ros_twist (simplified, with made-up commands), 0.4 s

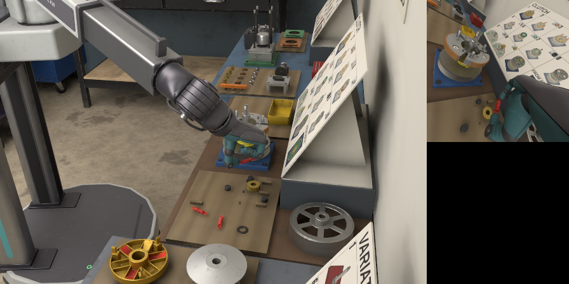R 630 -500 84, 5 1 -100, 88 47 4, 14, tips 17 23 104, 17 72 105, 7 33 70, -8 29 65, -17 31 57. Base. Camera 573 -1400 660, -2 87 -50, 100 0 -4

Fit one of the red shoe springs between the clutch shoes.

twist: {linear: {x: 0.049, y: 0.194, z: 0.064}, angular: {x: 0.01, y: -0.01, z: 1.45}}
gripper: {position: 0.001}
thumb: {thumb_x: 0.000, thumb_y: 0.000, thumb_z: 0.000}
index: {index_x: 0.000, index_y: 0.000, index_z: 0.000}
middle: {middle_x: 0.000, middle_y: 0.000, middle_z: 0.000}
ring: {ring_x: 0.000, ring_y: 0.000, ring_z: 0.000}
little: {little_x: 0.000, little_y: 0.000, little_z: 0.000}
cmd_vel: {linear: {x: 0.000, y: 0.000}, angular: {z: 0.000}}
